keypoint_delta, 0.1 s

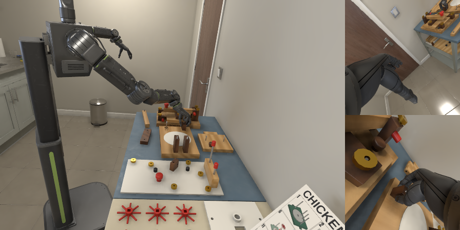R 127 556 1110, 0 98 -22, 100 1 1, 17, tips 11 23 105, 20 52 106, 5 54 105, -8 36 47, -18 35 42. L -388 267 1723, 0 100 0, -100 0 3, 81, tips 13 10 103, 18 -89 104, 3 -90 105, -11 -90 102, -24 -88 86. Base. Camera 1469, 4 41 91, 100 -10 0

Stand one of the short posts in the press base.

R499500498516500500487499501t503517495i498489496m500494498r500500500l500500500 L500500500 B500500500
